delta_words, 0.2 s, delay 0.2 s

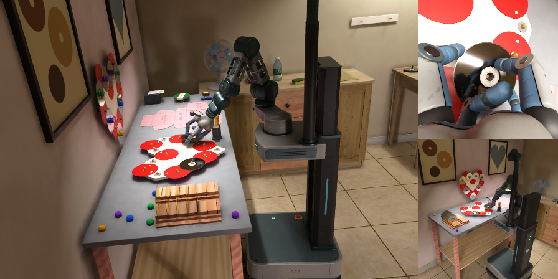R -156 747 1697, -64 76 9, 30 14 94, 112, tips 0 -64 157, 29 0 158, 0 67 157, 24 0 98. Base. Camera 793, -4 41 91, 100 9 0

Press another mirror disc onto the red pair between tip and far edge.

R left 2 down 16 near 1 tipaway 0 close 15t500506500i500500500m500492500r500500500 B500500500
